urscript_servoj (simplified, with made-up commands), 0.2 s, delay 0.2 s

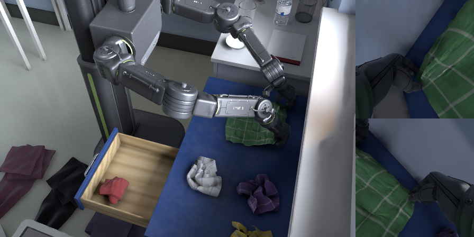R joints 96 26 -121 70 75 -37 51, 681 -150 158, 0 0 -100, 99 13 0, 0, tips 12 33 106, 16 44 106, 5 42 107, -11 38 102, -23 40 91. L joints 83 6 -103 49 63 -63 50, 674 61 126, -14 20 -97, -99 1 14, 28, tips 13 -19 105, 18 -59 105, 3 -59 105, -11 -60 102, -23 -62 92. Torso joints 564. Base. Camera 606 -992 1217, -23 60 -77, 95 32 -3
right: servoj([1.6766, 0.4519, -2.1118, 1.2155, 1.3126, -0.6472, 0.8955])
right: rq_move(255)
right: set_thumb([0.012, 0.033, 0.106])
right: set_index([0.016, 0.044, 0.106])
right: set_middle([0.005, 0.042, 0.107])
right: set_ring([-0.011, 0.038, 0.102])
right: set_little([-0.023, 0.040, 0.091])
left: servoj([1.4469, 0.0978, -1.8006, 0.8523, 1.1012, -1.0919, 0.8732])
left: rq_move(168)
left: set_thumb([0.013, -0.019, 0.105])
left: set_index([0.018, -0.059, 0.105])
left: set_middle([0.003, -0.059, 0.105])
left: set_ring([-0.011, -0.060, 0.102])
left: set_little([-0.023, -0.062, 0.092])
set_torso([0.564])
set_base([0.000, 0.000, 0.0000])

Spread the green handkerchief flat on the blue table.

right: servoj([1.6774, 0.4526, -2.1119, 1.2171, 1.3120, -0.6476, 0.8962])
right: set_thumb([0.015, 0.062, 0.094])
right: set_index([0.016, 0.028, 0.100])
right: set_middle([0.004, 0.032, 0.102])
right: set_ring([-0.011, 0.039, 0.102])
left: servoj([1.4610, 0.1671, -1.7979, 0.9845, 1.0369, -1.0680, 1.0340])
left: rq_move(164)
left: set_thumb([0.013, -0.018, 0.105])
left: set_index([0.018, -0.060, 0.105])
left: set_little([-0.023, -0.061, 0.092])
set_base([0.000, 0.000, -0.0002])
